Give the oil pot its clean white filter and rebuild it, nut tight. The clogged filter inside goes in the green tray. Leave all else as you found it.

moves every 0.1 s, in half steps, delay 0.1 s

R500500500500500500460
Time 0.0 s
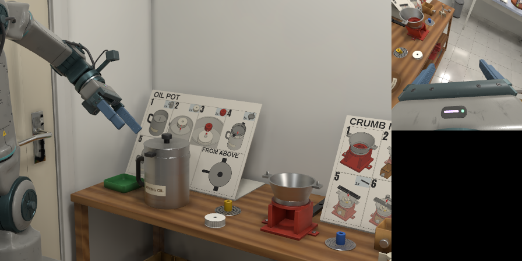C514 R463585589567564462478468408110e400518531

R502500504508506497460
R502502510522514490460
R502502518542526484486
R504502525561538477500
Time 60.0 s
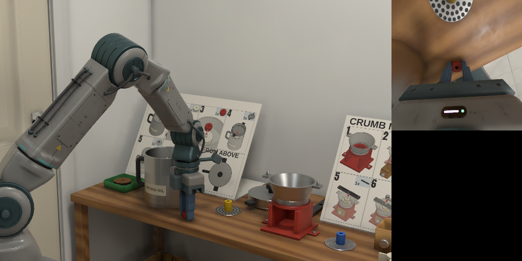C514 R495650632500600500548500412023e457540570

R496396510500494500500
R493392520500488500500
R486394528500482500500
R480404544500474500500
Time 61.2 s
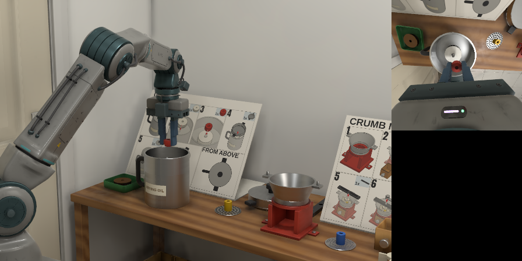C514 R480618665500600499592499462023e453542582

R499516504
hold
hold
hold
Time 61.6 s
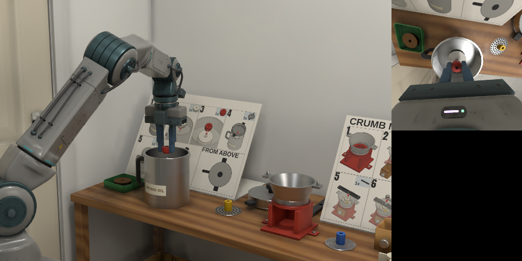C514 R480620666500600500593500463023e453543583

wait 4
R500504500
R501510499
R501514499
R500514500
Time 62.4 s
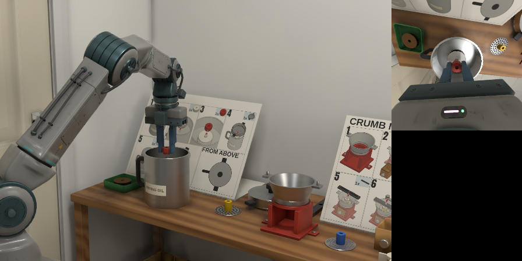C514 R480622666500600500593500462023e454543583

R499514499
R499512499
hold
R500502500
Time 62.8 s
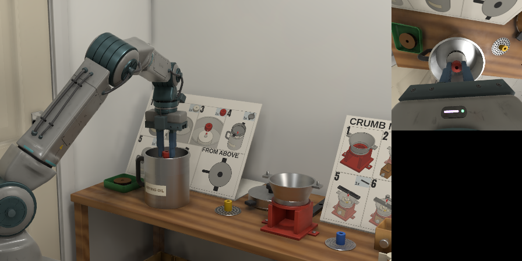C514 R480624665500600500593500462023e454544583

hold
hold
R500506500
R500512500500506500500
R500512500501546501500
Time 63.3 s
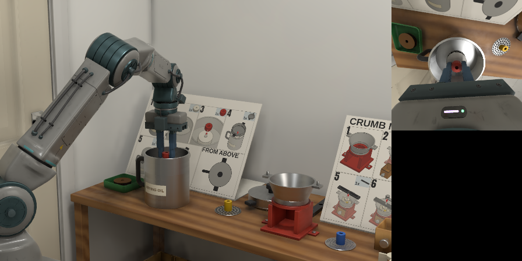C514 R480626665500600500592500461023e454544583

R500504500503588500500
R500502500501612499500
R500502500503616500500
R500502500503616500500
